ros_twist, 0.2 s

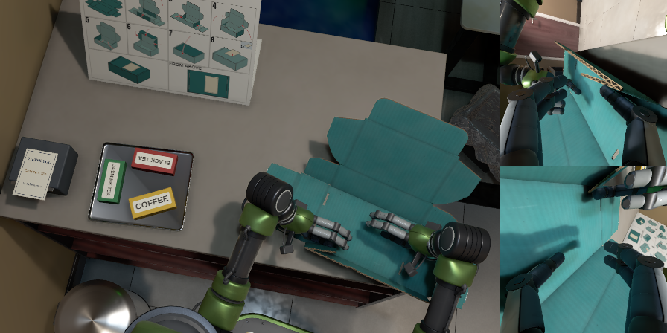R 480 -67 45, 13 79 -60, 8 60 80, 58, tips 0 -37 145, 12 38 147, -12 38 147. L 413 21 55, -6 -90 -42, -4 43 -90, 48, tips 0 33 146, 12 -32 146, -12 -32 146. Base. Camera 134 137 1365, 28 9 -96, 33 -94 0

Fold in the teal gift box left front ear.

right_twist: {linear: {x: 0.000, y: 0.000, z: 0.000}, angular: {x: 0.00, y: 0.00, z: 0.00}}
right_gripper: {position: 0.092}
right_thumb: {thumb_x: 0.000, thumb_y: 0.000, thumb_z: 0.000}
right_index: {index_x: 0.000, index_y: 0.000, index_z: 0.000}
right_middle: {middle_x: 0.000, middle_y: 0.000, middle_z: 0.000}
left_twist: {linear: {x: -0.003, y: -0.001, z: 0.000}, angular: {x: 0.00, y: 0.00, z: 0.00}}
left_gripper: {position: 0.049}
left_thumb: {thumb_x: 0.000, thumb_y: 0.000, thumb_z: 0.000}
left_index: {index_x: 0.000, index_y: 0.000, index_z: 0.000}
left_middle: {middle_x: 0.000, middle_y: 0.000, middle_z: 0.000}
cmd_vel: {linear: {x: 0.000, y: 0.000}, angular: {z: 0.00}}
